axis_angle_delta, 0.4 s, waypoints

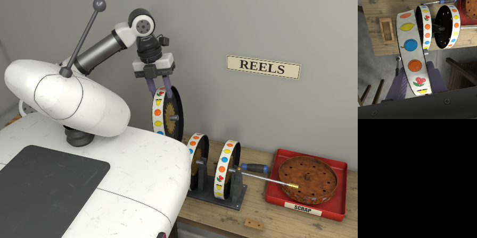R 564 7 435, 0 -17 -99, 14 -98 17, 35. Base. Camera -238 -374 1009, 74 30 -60, 34 -94 -6

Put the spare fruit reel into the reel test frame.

position: 0.8 -6.5 1.1; rotation: -0.31 0.04 -0.95 10.0; gripper: 2.5
base: 0.0 0.0 0.0
